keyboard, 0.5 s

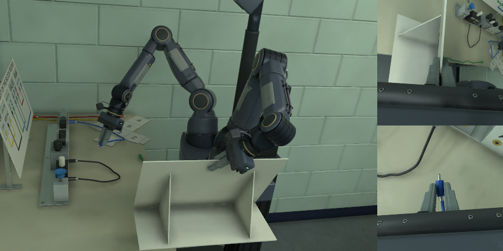R -283 859 1598, -29 89 -34, -76 0 65, 13. L 129 586 1009, -65 71 28, -19 -50 85, 3. Base. Camera 1788, 4 42 91, 99 -10 0

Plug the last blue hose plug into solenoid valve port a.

R> a70 f26 w28 e32 x13 L> x3
